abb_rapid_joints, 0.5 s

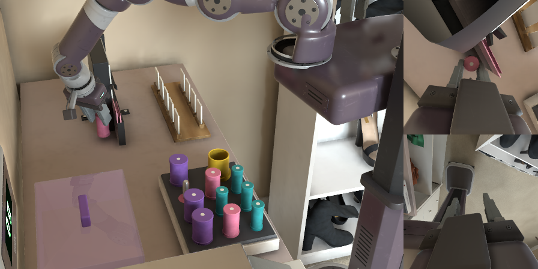R joints -20 -5 24 137 0 25 0, 259 -114 1076, -1 0 -100, 34 -94 0, 56. L joints 51 88 -16 72 -147 -46 53, 437 514 852, 25 -32 -92, -77 -63 1, 33. Torso joints 811. Base. Camera -773 819 1616, 75 -37 -56, -44 -90 0
T_ROB_R: MoveAbsJ [-20.3,-5.3,24.0,136.7,0.3,25.2,0.0], vmax, fine, tool0;
T_ROB_R: g_MoveTo 56.2;
T_ROB_L: MoveAbsJ [50.9,87.9,-16.1,72.2,-147.1,-46.4,53.4], vmax, fine, tool0;
T_ROB_L: g_MoveTo 32.8;
Set_torso [810.8];
Set_base [0.0,0.0,0.0];

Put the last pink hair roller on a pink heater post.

T_ROB_R: MoveAbsJ [-20.2,-5.3,24.1,136.7,0.3,25.1,-0.1], vmax, fine, tool0;
T_ROB_L: MoveAbsJ [53.7,79.5,-16.0,79.5,-148.6,-48.3,51.9], vmax, fine, tool0;
T_ROB_L: g_MoveTo 0.5;
Set_base [0.0,0.1,0.0];
